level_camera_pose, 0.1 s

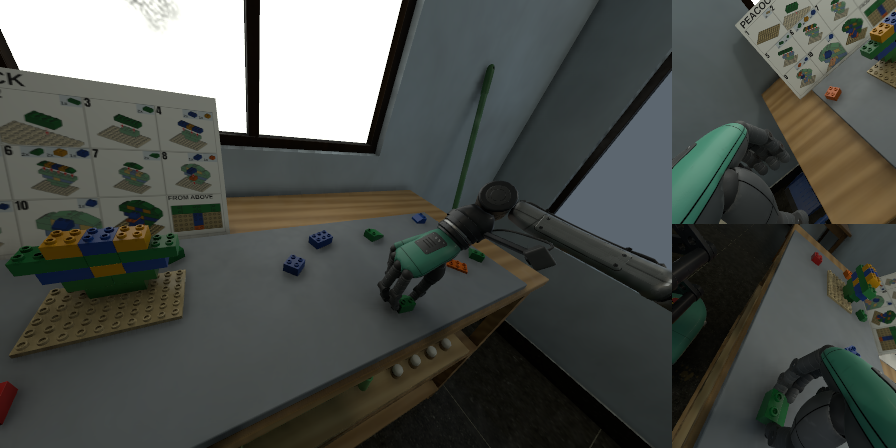R 182 306 275, 0 100 0, -95 0 -30, 26, tips 14 25 124, 24 66 126, 6 67 125, -10 40 63, -21 39 57. L -478 124 -81, 0 100 -1, 37 -1 -93, 53, tips 15 -13 125, 21 -81 125, 4 -81 126, -12 -82 122, -27 -84 109. Base. Head -28 12. Camera 341, 10 52 85, 98 -19 0
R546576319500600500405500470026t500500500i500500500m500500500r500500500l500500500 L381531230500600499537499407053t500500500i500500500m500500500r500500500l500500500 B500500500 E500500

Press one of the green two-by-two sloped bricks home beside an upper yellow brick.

R545575319500600500405500470011t503524493i498486496m500490497r500500497l500500498 Li500500501
